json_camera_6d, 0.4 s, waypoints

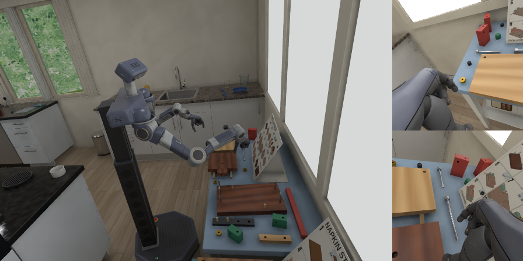R 284 123 1469, -12 80 59, 68 -37 64, 43, tips 15 7 124, 15 87 126, 6 44 74, -10 41 66, -21 39 60. L 25 -16 1711, 32 91 24, -82 40 -41, 43, tips 15 -7 124, 15 -86 126, 6 -43 74, -10 -40 66, -21 -39 59. Base. Camera 887, -13 -89 -43
{"right": {"position": [0.284, 0.123, 1.469], "rotation": [-0.726, -0.475, 0.498, 0.678, -0.370, 0.636], "gripper": 0.043, "thumb": [0.015, 0.007, 0.124], "index": [0.015, 0.087, 0.126], "middle": [0.006, 0.044, 0.074], "ring": [-0.010, 0.041, 0.066], "little": [-0.021, 0.039, 0.060]}, "left": {"position": [0.025, -0.016, 1.711], "rotation": [0.474, 0.067, -0.878, -0.819, 0.398, -0.412], "gripper": 0.043, "thumb": [0.015, -0.007, 0.124], "index": [0.015, -0.086, 0.126], "middle": [0.006, -0.043, 0.074], "ring": [-0.010, -0.040, 0.066], "little": [-0.021, -0.039, 0.059]}, "base": [0.000, 0.000, 0.000]}

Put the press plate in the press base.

{"right": {"position": [0.278, 0.099, 1.522], "rotation": [-0.848, -0.417, 0.327, 0.503, -0.438, 0.745], "gripper": 0.043, "thumb": [0.015, 0.007, 0.124], "index": [0.015, 0.087, 0.126], "middle": [0.006, 0.043, 0.073], "ring": [-0.010, 0.041, 0.065], "little": [-0.021, 0.039, 0.059]}, "left": {"position": [0.025, -0.016, 1.711], "rotation": [0.470, 0.074, -0.880, -0.822, 0.400, -0.405], "gripper": 0.043, "thumb": [0.014, -0.007, 0.124], "index": [0.015, -0.087, 0.126], "middle": [0.006, -0.043, 0.075], "ring": [-0.010, -0.040, 0.066], "little": [-0.021, -0.039, 0.059]}, "base": [0.000, -0.001, 0.000]}
